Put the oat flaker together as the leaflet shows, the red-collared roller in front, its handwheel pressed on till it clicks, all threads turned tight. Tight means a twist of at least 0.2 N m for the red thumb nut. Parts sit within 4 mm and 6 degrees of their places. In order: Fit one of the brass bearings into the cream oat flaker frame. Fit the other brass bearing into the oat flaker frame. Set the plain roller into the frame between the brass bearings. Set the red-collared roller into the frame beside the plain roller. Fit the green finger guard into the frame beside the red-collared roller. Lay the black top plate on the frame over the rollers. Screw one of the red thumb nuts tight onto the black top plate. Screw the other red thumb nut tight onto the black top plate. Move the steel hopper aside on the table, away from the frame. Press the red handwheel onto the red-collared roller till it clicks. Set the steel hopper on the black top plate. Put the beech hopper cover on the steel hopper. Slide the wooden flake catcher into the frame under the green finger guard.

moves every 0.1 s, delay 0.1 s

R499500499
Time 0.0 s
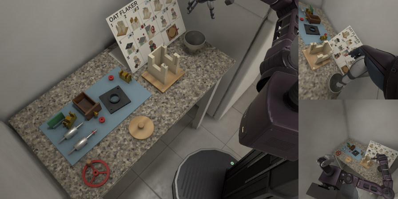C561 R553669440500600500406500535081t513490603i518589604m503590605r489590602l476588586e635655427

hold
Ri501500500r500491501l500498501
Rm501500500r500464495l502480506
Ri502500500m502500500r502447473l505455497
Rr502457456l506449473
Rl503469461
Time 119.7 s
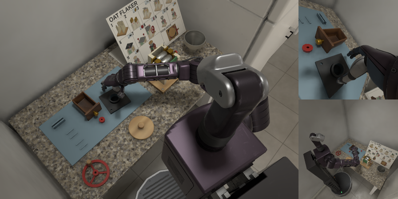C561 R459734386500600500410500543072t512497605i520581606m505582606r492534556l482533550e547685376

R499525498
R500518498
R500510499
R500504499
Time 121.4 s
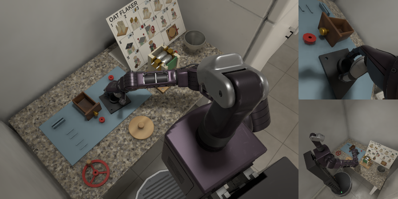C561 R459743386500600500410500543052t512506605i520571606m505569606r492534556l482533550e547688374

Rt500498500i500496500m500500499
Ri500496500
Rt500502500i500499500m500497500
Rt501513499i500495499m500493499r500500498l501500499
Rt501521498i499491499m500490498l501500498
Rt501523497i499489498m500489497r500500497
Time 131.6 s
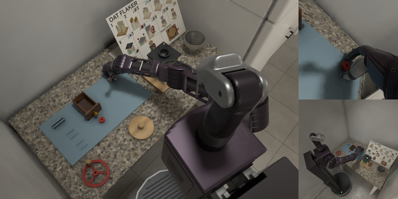C561 R453745416500600500429500571042t513512605i520566605m505567605r492534556l482533550e526680370

Rt500505500i500495500m500495500
hold
Rt500505500i500495500m500495500
Rt500504500i500495500m500496500
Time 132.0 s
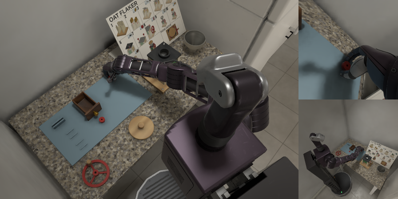C561 R453745416500600500429500571032t513517605i520561605m505562605r492534556l482533550e526680370

Rt500504500i500495500m500496500
Rt500504500i500495500m500496500
Rt500504500i500495500m500496500
Rt500505500i500495500m500496500
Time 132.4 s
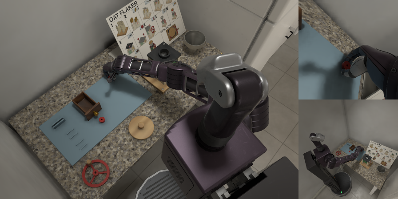C561 R453745416500600500429500571023t513521605i520556605m505557605r492534556l482533550e526680370

Rt500503500m500496500
Rt500501500i500499500m501500500
Rt500506498i499497499m500499499r500500499l500500499
Rt501511497i499495498m500497498r500500497l500500498
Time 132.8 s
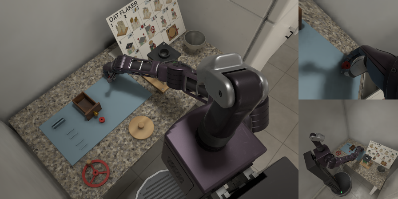C561 R453744416500600500429500571021t513521605i520554606m505556605r492534556l482533550e526680370

Rt501514496i499493498m500495498l501500498
Rt501512497l501500498
Rm500494498r500500498l501500498
Rr500500498
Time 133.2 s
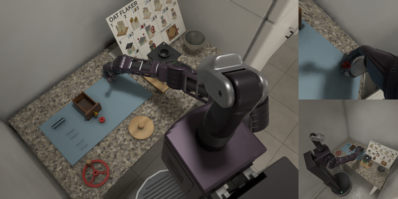C561 R453745416500600500429500571019t513523604i520554605m506555605r492534552l483533547e526680370

Rr500500498l500500498
R500498499
R500493499r500500498l500500498
R501486499
R500476499e511490512
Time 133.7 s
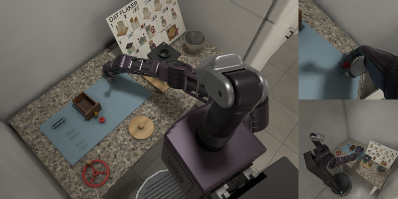C561 R453742416500600500429500571019t513523604i520553605m506555605r492533550l482533545e528680372

R500468499t502512497r500501498l500501499
R500474499
R500485499
R499494498
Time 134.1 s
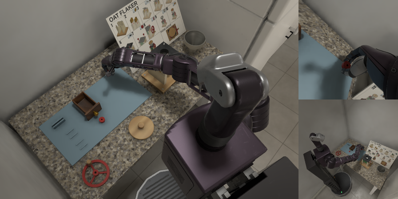C561 R453732416500600500429500571019t513523604i520553605m506555605r492534548l482534544e532676376

Rm499495499r500501499l500501499
hold
hold
R512494490500492500500
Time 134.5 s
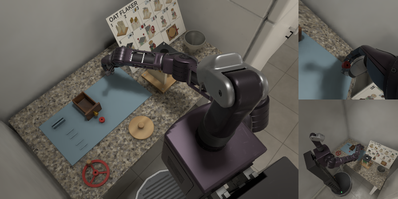C561 R453732416500600500429500571019t513523604i520553605m505555605r492535547l482535543e532676376

R524489481500484500500t501512497r499501499
R533486478500480500500
R534484480500479500500
R534482483500479500500
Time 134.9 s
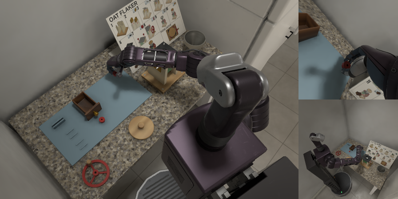C561 R464727409500600501414499551019t513523604i520553605m505555605r491536547l482535543e550676382

R534482486499480500500
R534481489499480500500
R535480492499479500500
R535479494500479500500e535481507
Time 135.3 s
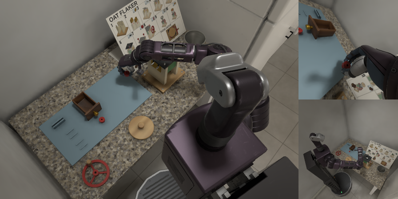C561 R478719404499600500403499525019t513523604i520553605m505555605r491536547l482535543e566672385

R535479497500480500500
R535479499499480500500
R535479500499479500500
R535479501500479500500
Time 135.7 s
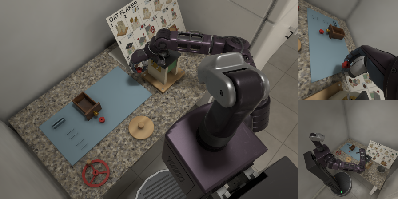C561 R493711404499600500400499496019t513523604i520553605m505555605r491536547l482535543e579665386

R535479503500480499500
R535479505500480499500
R535481507499479500500
R536485508499479500500t500512497
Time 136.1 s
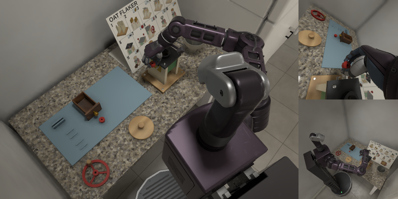C561 R507703406499600500405499468019t513523604i520553605m505555605r491536547l482535543e587661386

R535490508500481500500e512489499
R523496506500486500500e507490500
R510501503500492500500e500493502
R502503500
